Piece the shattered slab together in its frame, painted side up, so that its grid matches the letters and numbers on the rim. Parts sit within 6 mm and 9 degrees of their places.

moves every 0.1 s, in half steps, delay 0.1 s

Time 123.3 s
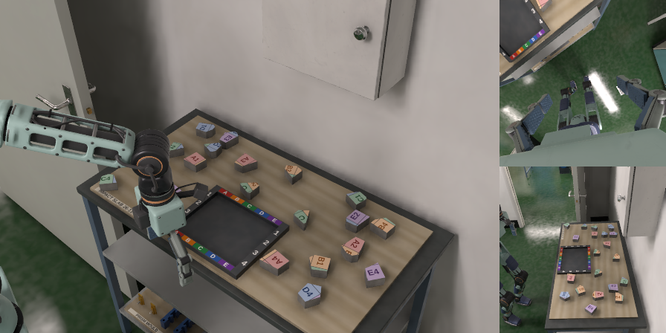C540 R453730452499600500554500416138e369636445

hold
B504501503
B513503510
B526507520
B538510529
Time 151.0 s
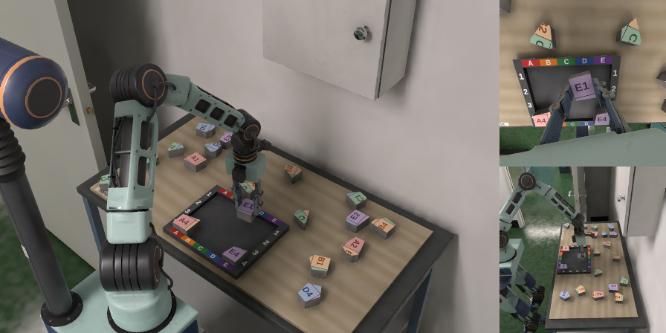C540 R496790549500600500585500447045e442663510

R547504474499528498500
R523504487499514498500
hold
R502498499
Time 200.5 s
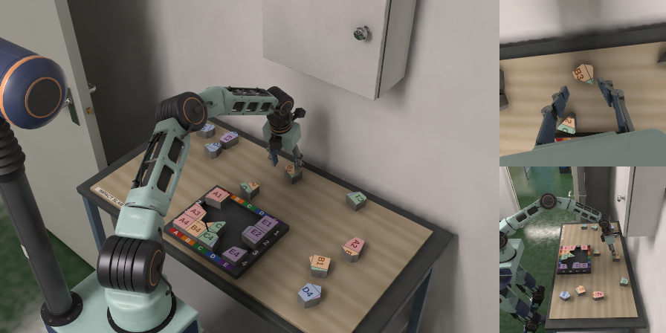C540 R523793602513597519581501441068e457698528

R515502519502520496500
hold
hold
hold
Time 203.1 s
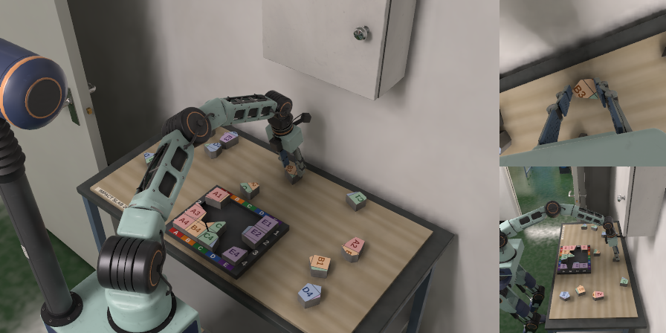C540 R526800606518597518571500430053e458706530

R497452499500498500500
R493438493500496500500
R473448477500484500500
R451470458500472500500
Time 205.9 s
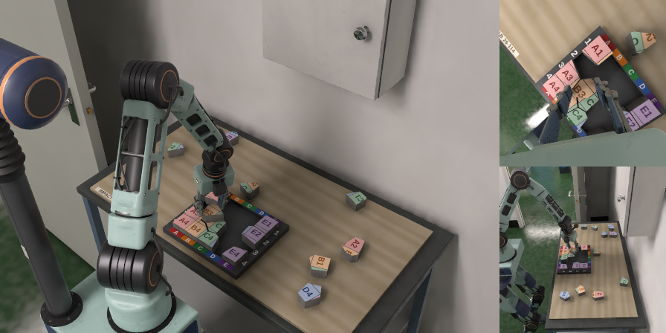C540 R465794554483596520590507544053e450653498

R507522500494500516500
R503520498496500512500
R501514497
R500508500498500501510
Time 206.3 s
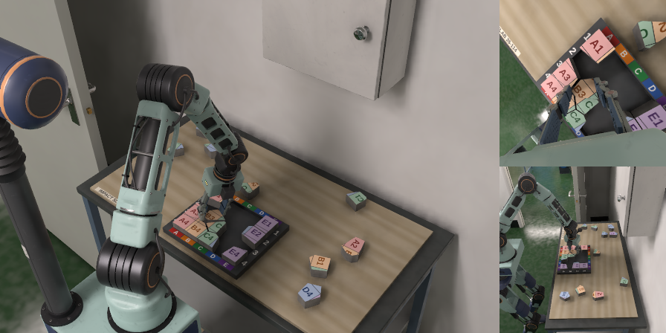C540 R466798554474595517589517543053e456658502

R499504498500500500509
hold
hold
hold
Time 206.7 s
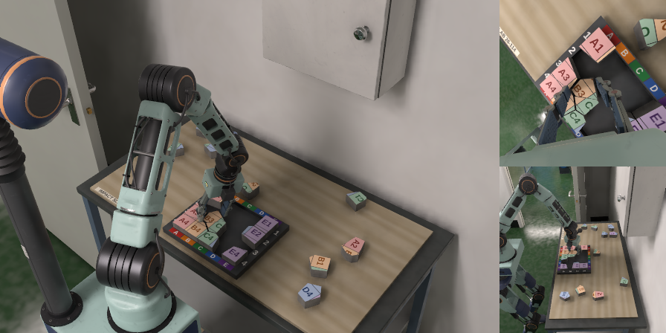C540 R465798553474595517589517543062e456658502

R494500499
R490498495
R490498495
hold
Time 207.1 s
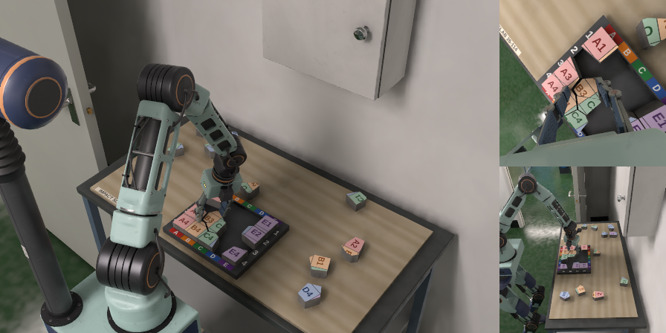C540 R464798553474595517589517543062e455658502

R497500499
hold
hold
hold
R502486499
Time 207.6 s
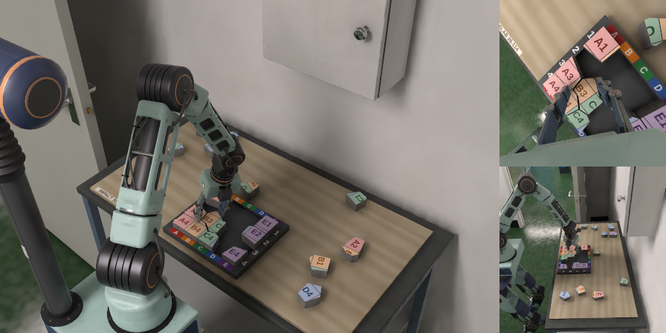C540 R463798553474595517589517543062e455658502

R505472497500504500500
R523476492499518498500
R543488486496532498519
R570496478495552496500
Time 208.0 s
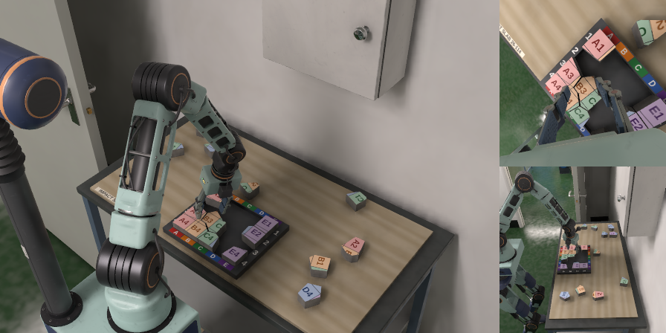C540 R467794551476595518592516535062e454654498

R587500472494566494500e498494494
R594500468492570495500e496500501
R597500470492574495500e494504506
R597500470491574497500e497510514
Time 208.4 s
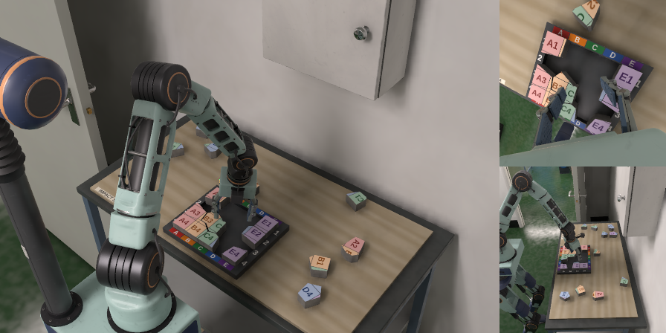C540 R486794545490597522598514486081e454654498

R597500470492574498500e497516521
R597500473492572498500e497522528
R596500471490572499500e500530536
R597500473491572501500e505538540
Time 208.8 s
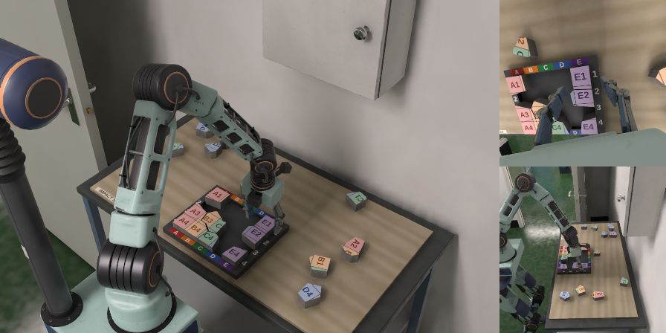C540 R508793539502598517575510435081e454659504

R597500473492572503500e513546542
R598500472493574504500e523552542
R601500472493574504500
R601502472493572504500
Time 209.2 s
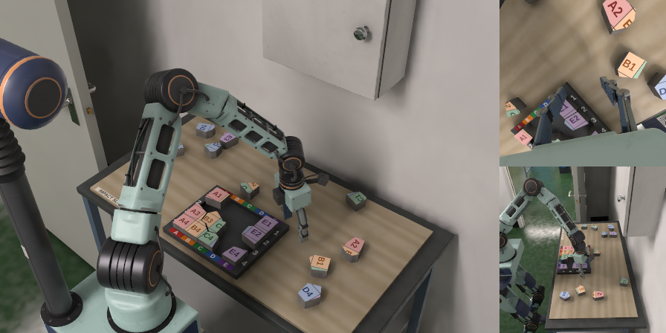C540 R529793533506599508529506404081e459670513

R600502470496572505500
R600500470497574507500
R598500472498572508500
R588502474499564506500e570562497
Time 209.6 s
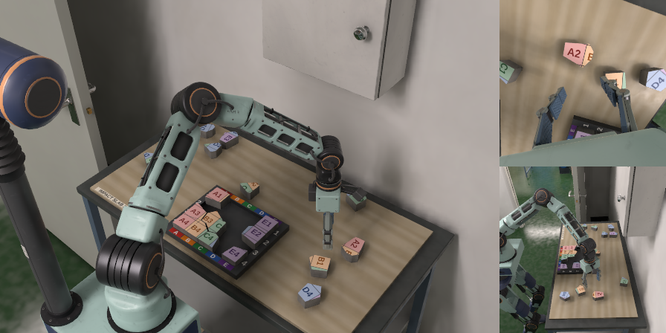C540 R551793527503600501473502404081e474685516

R572504479501554504500e559554492
R548504485501536502500
R526504492501518502500
R509500499502506499500
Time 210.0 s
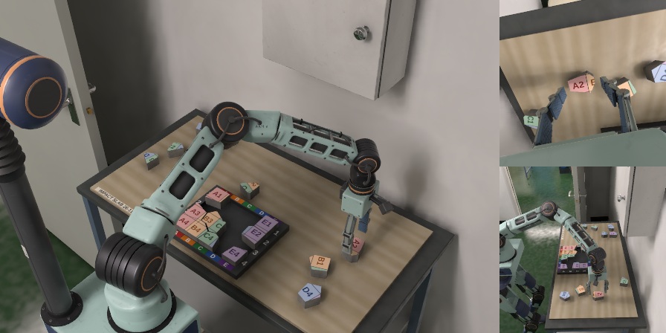C540 R565794522499600500442499419081e484694514

R503500501
hold
R500500500500500500500
hold
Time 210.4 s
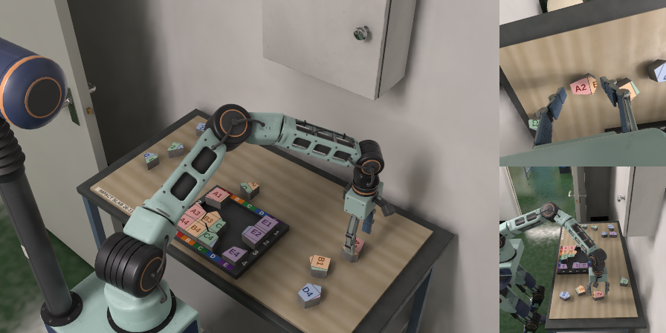C540 R566794523500600500441500419081e484693514

hold
R500508500
R498516501
R498524501
R500526500
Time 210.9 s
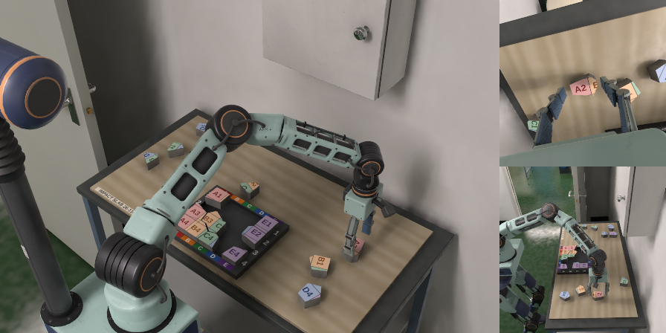C540 R566796523500600500441500419081e484695514

R500520500
R500512500500500500478
R500506500
R500504500
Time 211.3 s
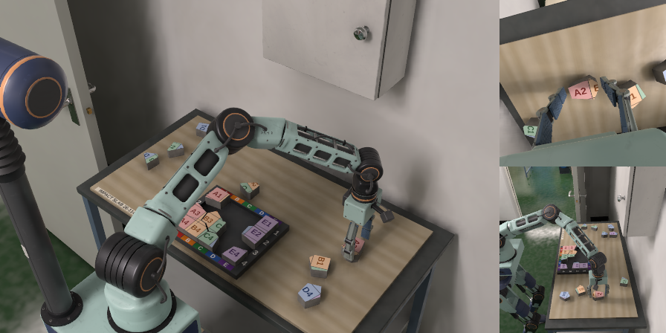C540 R566800522500600500441500419077e485696514

hold
hold
hold
R500502500500500500492
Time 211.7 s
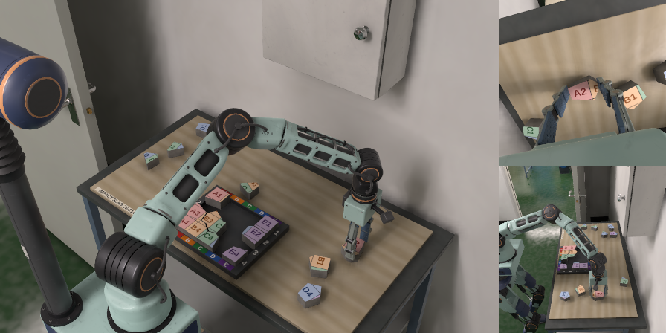C540 R566801523500600500441500419066e485696515

R500500500
R500492500
R498478501
R497452502
R491436504500496500500
R468448514500486500500e464464507
